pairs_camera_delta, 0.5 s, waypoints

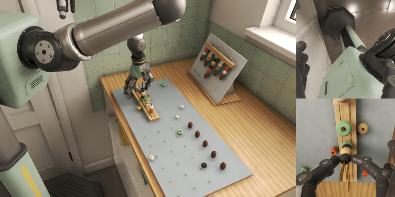R -27 -47 1057, 8 75 66, -91 32 -25, 19, tips 0 -20 144, 23 78 145, 0 17 146, -23 78 145. L -284 -299 764, -11 88 46, 23 47 -85, 126, tips 0 76 145, 23 -74 147, 0 -74 147, -23 -74 147. Camera 728, 1 -78 -63

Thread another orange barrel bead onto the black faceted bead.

R: position x=-1 y=-8 z=-5 rotation rx=-0.1 ry=+5.7 rz=+5.4 grip=+22 thumb thumb_x=+0 thumb_y=-11 thumb_z=+0 index index_x=+0 index_y=+15 index_z=-9 middle middle_x=+0 middle_y=+11 middle_z=+0 ring ring_x=+0 ring_y=+18 ring_z=-11 | L: position x=+0 y=+0 z=+0
